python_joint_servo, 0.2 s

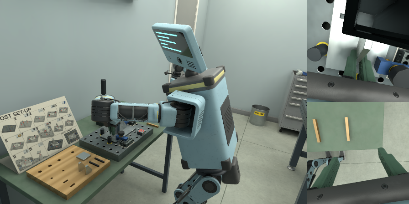R joints 109 95 -76 128 95 -93 27, 343 -435 205, 14 2 -99, 13 -99 0, 79. L joints 112 32 -108 95 96 -64 -32, 505 118 49, 0 -19 -98, -100 3 0, 8. Torso joints 456. Base. Camera -217 1086 719, 40 -85 -35, -89 -45 6
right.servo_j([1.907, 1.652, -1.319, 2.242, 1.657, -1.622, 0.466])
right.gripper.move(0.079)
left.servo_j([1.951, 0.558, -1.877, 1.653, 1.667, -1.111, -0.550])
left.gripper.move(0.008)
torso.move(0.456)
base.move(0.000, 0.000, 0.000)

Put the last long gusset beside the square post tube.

left.gripper.move(0.020)
